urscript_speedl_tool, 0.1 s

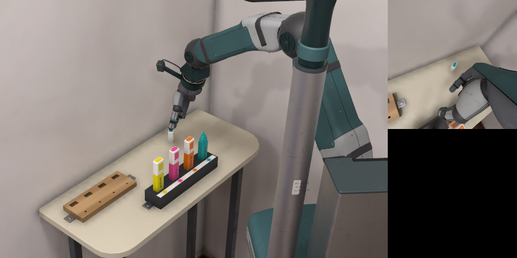R -24 939 1411, -30 86 -41, 13 46 88, 24, tips 15 20 124, 15 74 126, 7 44 74. Base. Camera 1083, 2 56 83, 100 -3 0

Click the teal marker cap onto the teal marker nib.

speedl(in_tool([0.045, 0.120, -0.003, 0.09, 0.68, 1.26]), a=5)
rq_move(192)
set_thumb([0.000, 0.000, 0.000])
set_index([0.000, 0.000, 0.000])
set_middle([0.000, 0.000, 0.000])
set_base([0.000, 0.000, 0.00])
